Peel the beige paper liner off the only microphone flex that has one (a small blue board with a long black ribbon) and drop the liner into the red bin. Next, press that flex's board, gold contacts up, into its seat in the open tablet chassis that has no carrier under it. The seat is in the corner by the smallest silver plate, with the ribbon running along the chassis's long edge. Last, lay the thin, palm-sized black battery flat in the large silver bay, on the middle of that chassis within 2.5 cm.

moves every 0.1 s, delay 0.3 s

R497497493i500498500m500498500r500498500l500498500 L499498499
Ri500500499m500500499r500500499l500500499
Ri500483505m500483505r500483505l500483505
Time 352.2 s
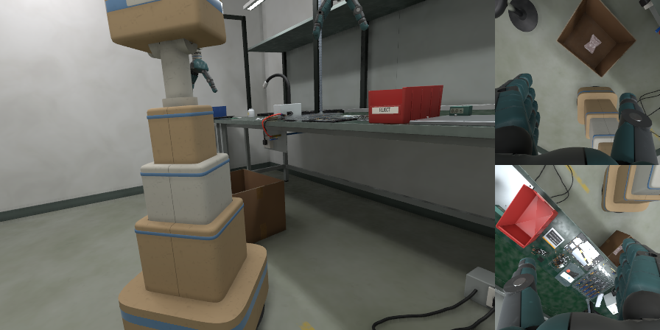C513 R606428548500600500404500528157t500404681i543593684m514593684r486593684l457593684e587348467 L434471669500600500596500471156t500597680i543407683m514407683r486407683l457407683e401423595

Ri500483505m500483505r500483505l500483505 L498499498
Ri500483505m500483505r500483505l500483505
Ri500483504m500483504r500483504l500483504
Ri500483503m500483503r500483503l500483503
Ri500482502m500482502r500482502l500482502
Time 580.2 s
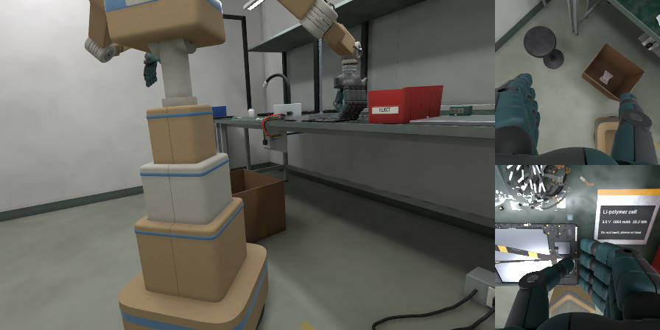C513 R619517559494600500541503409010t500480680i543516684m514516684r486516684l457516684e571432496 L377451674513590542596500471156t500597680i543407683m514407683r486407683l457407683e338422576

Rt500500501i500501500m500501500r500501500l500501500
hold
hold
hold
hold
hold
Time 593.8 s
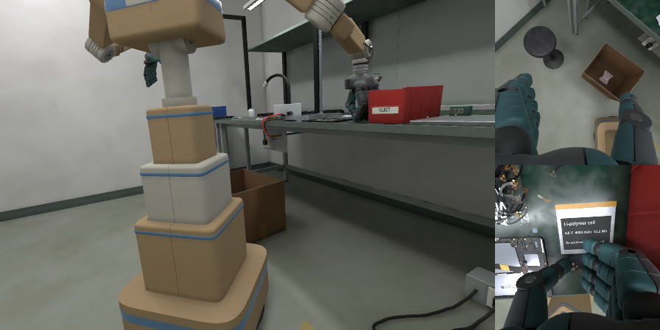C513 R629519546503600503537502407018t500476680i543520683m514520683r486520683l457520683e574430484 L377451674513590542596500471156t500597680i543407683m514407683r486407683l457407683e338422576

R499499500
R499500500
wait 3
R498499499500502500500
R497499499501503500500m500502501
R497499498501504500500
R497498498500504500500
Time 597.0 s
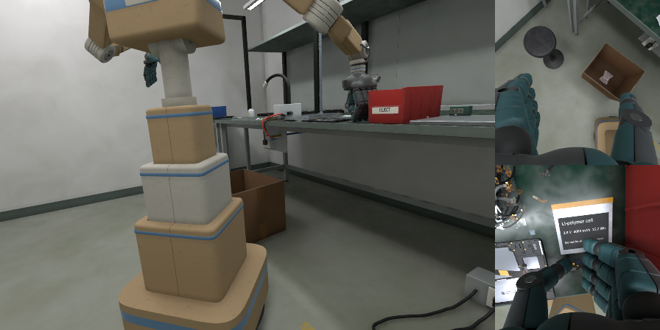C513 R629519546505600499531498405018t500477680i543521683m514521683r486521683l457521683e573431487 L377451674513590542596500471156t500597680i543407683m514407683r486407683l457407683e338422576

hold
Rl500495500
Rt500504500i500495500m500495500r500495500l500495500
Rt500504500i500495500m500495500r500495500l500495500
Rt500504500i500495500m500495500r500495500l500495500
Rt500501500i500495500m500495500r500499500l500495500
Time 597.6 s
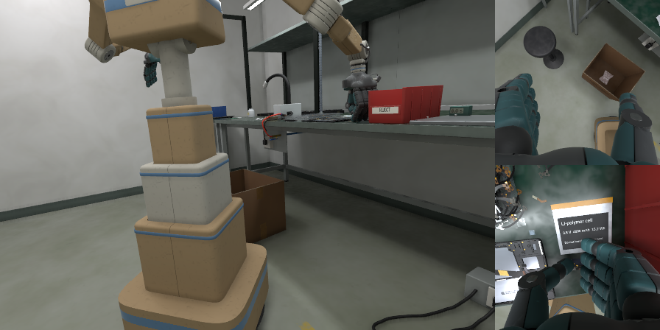C513 R629519546504600499531498405012t500479680i543517683m514517683r486517683l457517683e573431487 L377451674513590542596500471156t500597680i543407683m514407683r486407683l457407683e338422576

Rt500499500i500495500m500495500r500501500l500495500
Rt500501500i500499500m500499500r500501500l500499500
Rt500503499r500501500
Rt500504499r500500499
hold
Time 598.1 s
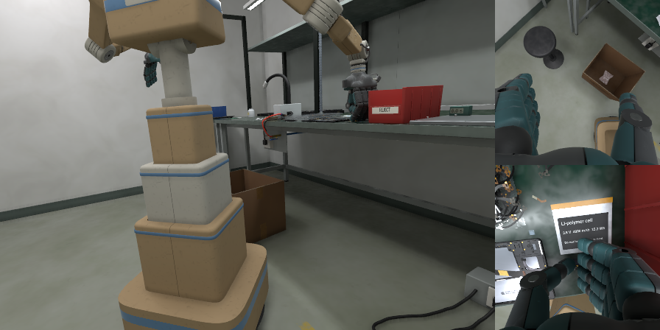C513 R629519546504600499531497405003t500482680i543511683m514511683r486511683l457511683e573431487 L377451674513590542596500471156t500597680i543407683m514407683r486407683l457407683e338422576

hold
hold
R498501499t500502499i500501500m500501500r500501500l500501500
R498499499t500498499i500504500m500504500r500504500l500504500
R498497499t500495500i500508500m500508500r500508500l500508500
R499494499t500493500i500509500m500509500r500509500l500509500
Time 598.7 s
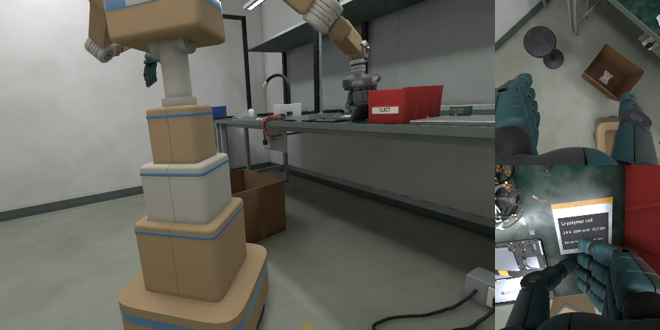C513 R629519546504600499531497405003t500483680i543511683m514511683r486511683l457511683e573431487 L377451674513590542596500471156t500597680i543407683m514407683r486407683l457407683e338422576

R499494499
R499496499
R499497499
hold
hold
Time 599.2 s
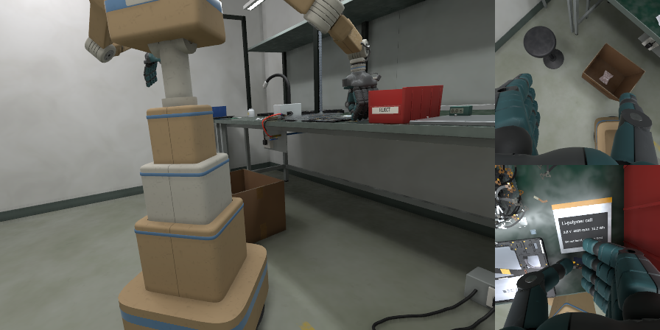C513 R629518546504600499530498405017t500478680i543520683m514520683r486520683l457520683e573431486 L377451674513590542596500471156t500597680i543407683m514407683r486407683l457407683e338422576

hold
R494497495506504502500
R490495491512508505500
R489495488512507505500
R489496491509505504500
R491499494504503503500
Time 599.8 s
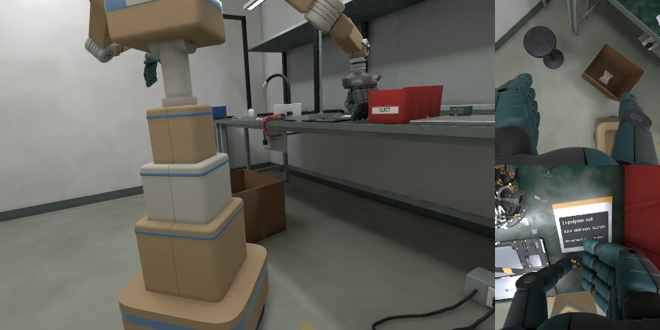C513 R628517546503600503528502404019t500476680i543521683m514521683r486521683l457521683e573430482 L377451674513590542596500471156t500597680i543407683m514407683r486407683l457407683e338422576

R493501496
R495502498
R497502498
hold
hold
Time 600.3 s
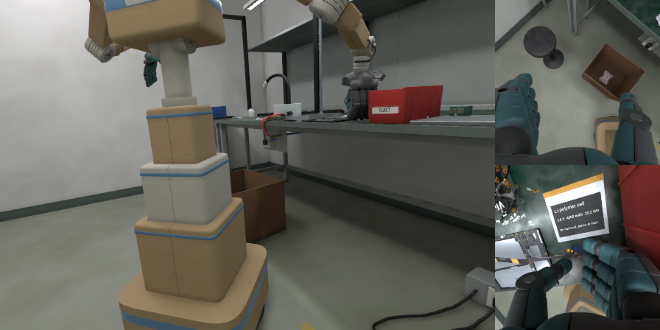C513 R623517542497599515520515403019t500476680i543521683m514521683r486521683l457521683e574428471 L377451674513590542596500471156t500597680i543407683m514407683r486407683l457407683e338422576

hold
hold
R502498501501500499500
R505498502
R507498502
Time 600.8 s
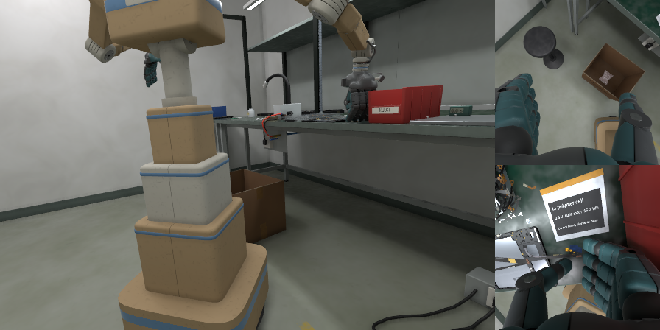C513 R623518542497599515520515403019t500476680i543521683m514521683r486521683l457521683e574428471 L377451674513590542596500471156t500597680i543407683m514407683r486407683l457407683e338422576

R507498502
R507498502
R507498502
R507498502
R507498502
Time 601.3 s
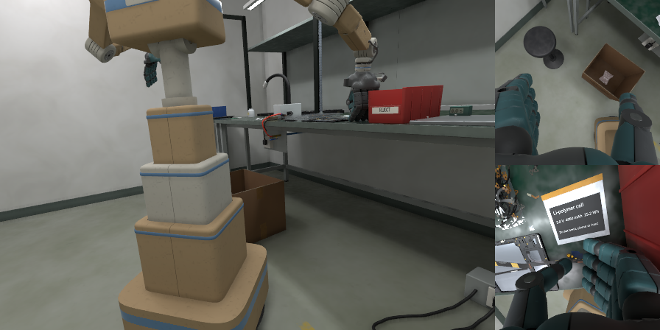C513 R626518543497599516520516403019t500476680i543521683m514521683r486521683l457521683e574428473 L377451674513590542596500471156t500597680i543407683m514407683r486407683l457407683e338422576

R505498501499500500500
R503498502498500499500
R501498502495500498500
R499498502493500498500
R497498502492500498500
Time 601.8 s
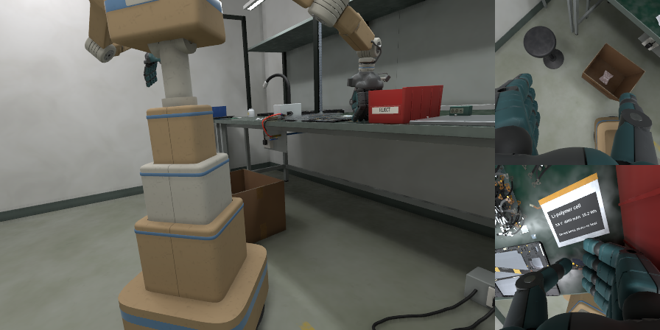C513 R630518545497599515520515403019t500476680i543521683m514521683r486521683l457521683e575428479 L377451674513590542596500471156t500597680i543407683m514407683r486407683l457407683e338422576

R497498501493500498500
R497498500496500499500
hold
hold
hold
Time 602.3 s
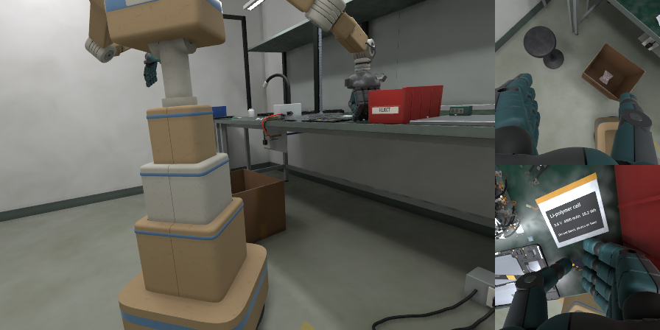C513 R630518546500600503520503402019t500476680i543521683m514521683r486521683l457521683e574429485 L377451674513590542596500471156t500597680i543407683m514407683r486407683l457407683e338422576

hold
R499500499
R499501499
R499501499
R499498499
Rl500500501
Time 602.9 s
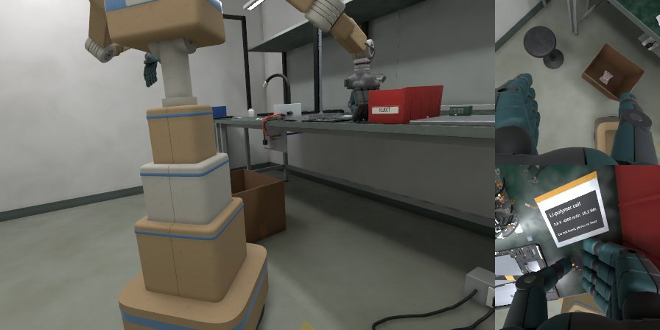C513 R630519546500600502520502402019t500476680i543521683m514521683r486521683l457521683e574430486 L377451674513590542596500471156t500597680i543407683m514407683r486407683l457407683e338422576

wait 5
R499499499
R499500499
hold
hold
hold
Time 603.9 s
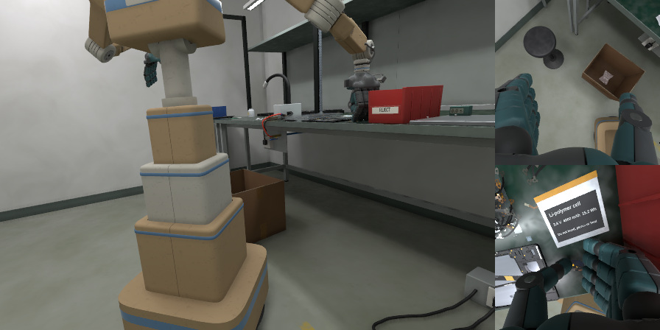C513 R630519545500600502520502402019t500476680i543521683m514521683r486521683l457521683e574430486 L377451674513590542596500471156t500597680i543407683m514407683r486407683l457407683e338422576

R499501500499500499500
R499501500498500499500
Rr500500501
hold
Rt500499501
Rt500502500i500499500m500499500r500499500l500499500
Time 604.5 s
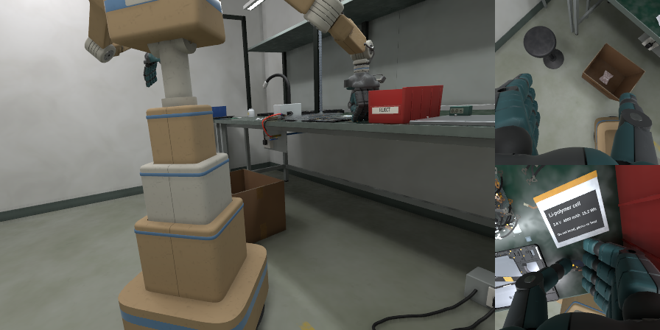C513 R630519546500600500520500402019t500476680i543521683m514521683r486521683l457521683e574430488 L377451674513590542596500471156t500597680i543407683m514407683r486407683l457407683e338422576

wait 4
Rt500503500i500498500m500498500r500498500l500498500
Rt500504499
hold
Rt500503499i500498500m500498500r500498500l500498500
hold
Rt500502500
Rt500502500i500499500m500499500r500499500l500499500
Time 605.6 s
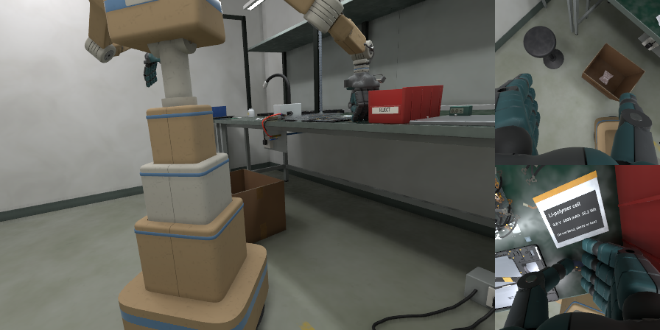C513 R630519545501600500520500402013t500480679i543519683m514519683r486519683l457519683e574430488 L377451674513590542596500471156t500597680i543407683m514407683r486407683l457407683e338422576

hold
Rt500502500i500498500m500498500r500498500l500498500
R499498499500500500500
hold
Rt500502500
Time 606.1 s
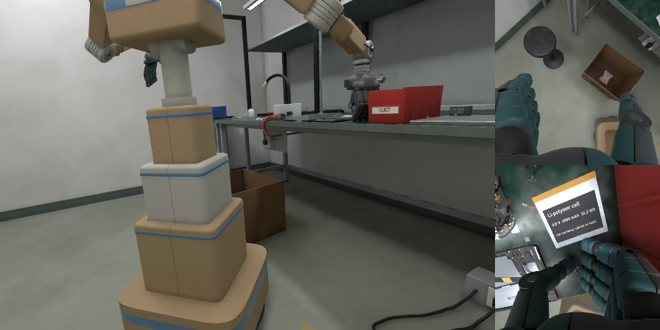C513 R630519545501600500520499402009t500482679i543517683m514517683r486517683l457517683e574430488 L377451674513590542596500471156t500597680i543407683m514407683r486407683l457407683e338422576

hold
hold
R499497499
R499496499t500503498i500498499m500498499r500498499l500498499
R499495500
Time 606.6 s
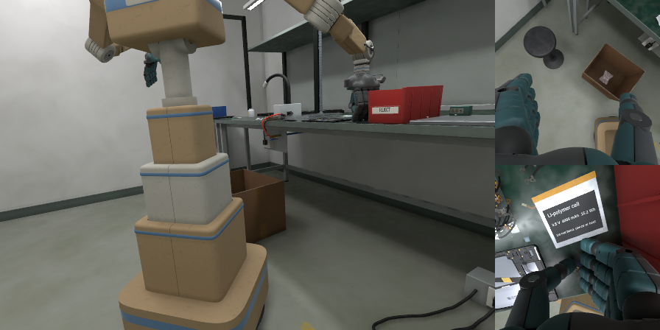C513 R630519545500600499520499402008t500483679i543516683m514516683r486516683l457516683e574430488 L377451674513590542596500471156t500597680i543407683m514407683r486407683l457407683e338422576

R499494500
R500491500t500503499
R501489500
R502489502
R502490506
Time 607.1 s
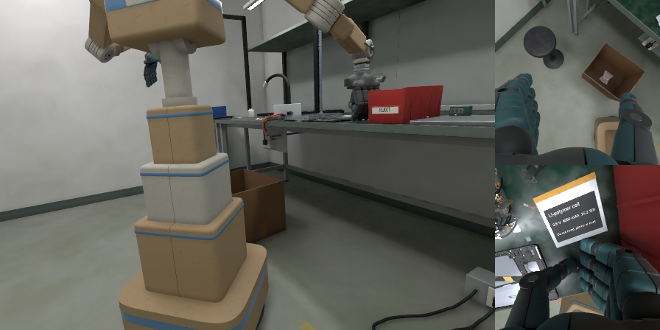C513 R630518545500600499520499402007t500483679i543516683m514516683r486516683l457516683e574430488 L377451674513590542596500471156t500597680i543407683m514407683r486407683l457407683e338422576

R502491510500497500500t500501500
R501493514500494500500t500498500i500501500m500501500r500501500l500501500
R498495518500493500500t500498501i500500501m500500501r500500501l500500501
R495497519500494500500
R496497512500496499500
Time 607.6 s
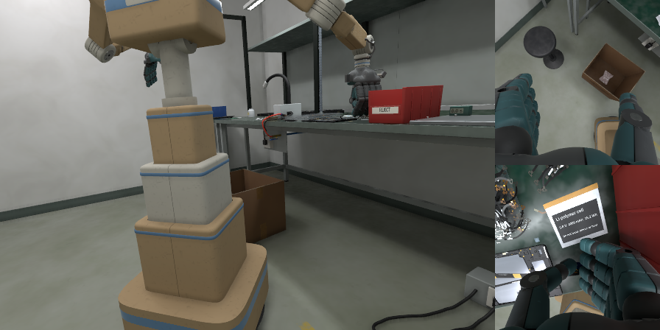C513 R632514548500600500522499402004t500485678i543515683m514515683r486515683l457515683e575428490 L377451674513590542596500471156t500597680i543407683m514407683r486407683l457407683e338422576

Rt500498501i500499500m500499500r500499500l500499500
Rt500502501i500495500m500495500r500495500l500495500
hold
Rt500503501i500495500m500495500r500495500l500495500
R498498499t500498501i500502500m500502500r500502500l500502500 L499499499
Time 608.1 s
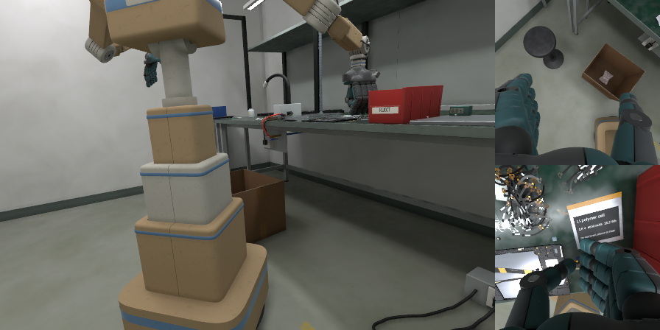C513 R631513556501600499530499405006t500483679i543515683m514515683r486515683l457515683e574428496 L377451674513590542596500471156t500597680i543407683m514407683r486407683l457407683e338422576

R492498495501501500500t500492500i500510500m500510500r500510500l500510500
R483498488501503501500t500487500i500515500m500515500r500515500l500515500
R477498483502504501500
R476499483502504501500
R477500484501504501500
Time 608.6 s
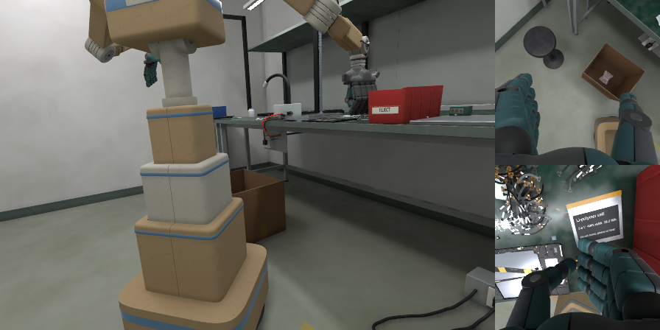C513 R630513555501600500530500405005t500483680i543513683m514513683r486513683l457513683e574429494 L377451674513590542596500471156t500597680i543407683m514407683r486407683l457407683e338422575

R477500486500504501500
R483500489
hold
R498498499
hold
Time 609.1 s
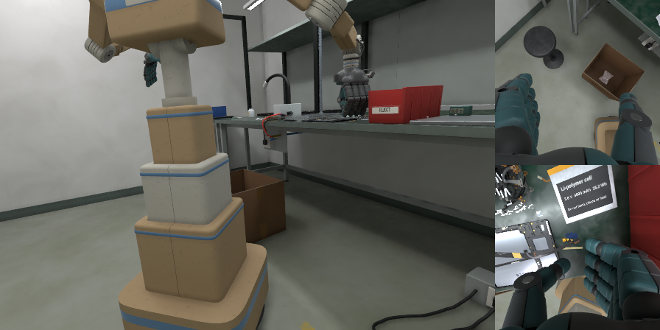C513 R617513546500600501522501403027t500472680i543525683m514525683r486525683l457525683e573431477 L377451674513590542596500471156t500597680i543407683m514407683r486407683l457407683e338422576

hold
hold
R503501502500499500500
R506504504500498500500
R505504505
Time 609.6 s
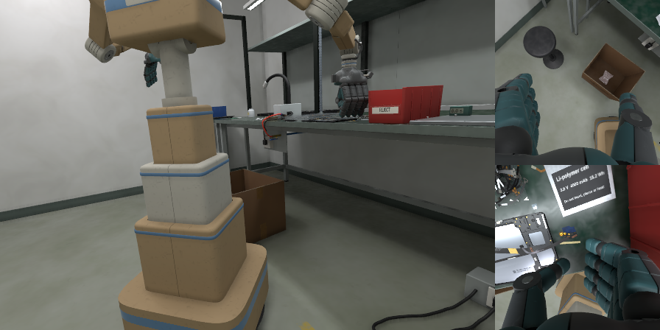C513 R616514545499600501522501402028t500472680i543525683m514525683r486525683l457525683e572431475 L377451674513590542596500471156t500597680i543407683m514407683r486407683l457407683e338422576

R504504504500499499500
R503503503500499499500
R502503502
R501503502
R501502502
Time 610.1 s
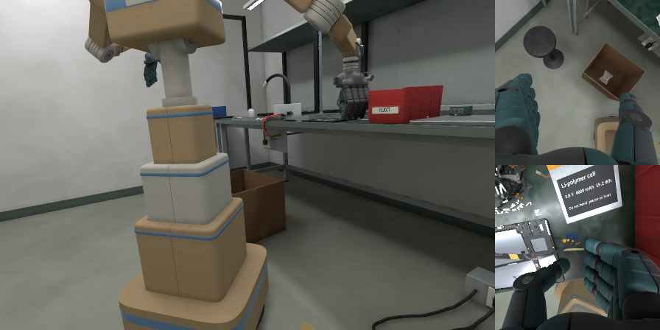C513 R619516547499600501525501403028t500472680i543525683m514525683r486525683l457525683e572432480 L377451674513590542596500471156t500597680i543407683m514407683r486407683l457407683e338422576

hold
R500499499
hold
hold
hold
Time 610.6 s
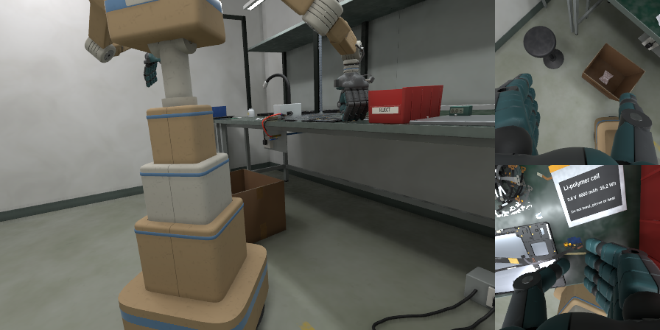C513 R619518549499600501525501403028t500472680i543525683m514525683r486525683l457525683e571433483 L377451674513590542596500471156t500597680i543407683m514407683r486407683l457407683e338422575

R502498500
R505499502
R506499503
R506498503
R506498502
R505498502
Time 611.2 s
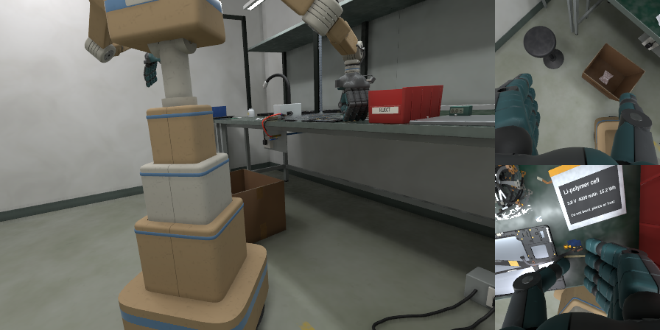C513 R621519549499600501525501403028t500472680i543525683m514525683r486525683l457525683e571433484 L377451674513590542596500471156t500597680i543407683m514407683r486407683l457407683e338422575

hold
R497497498
R494498496
R494498496
R496498498
